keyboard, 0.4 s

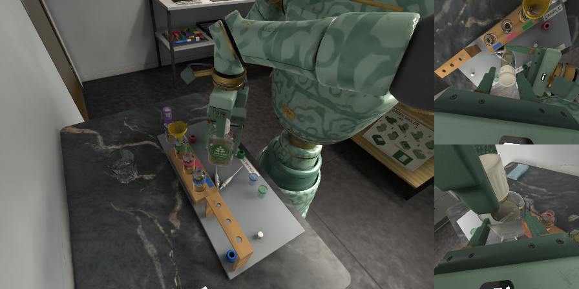R 37 456 402, -13 52 -85, -99 1 16, 71. L 37 366 400, 0 100 -1, 27 0 96, 46. Base. Camera 607, 4 74 67, 100 -6 0

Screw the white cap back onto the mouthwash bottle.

R> x9 L> w1 q46
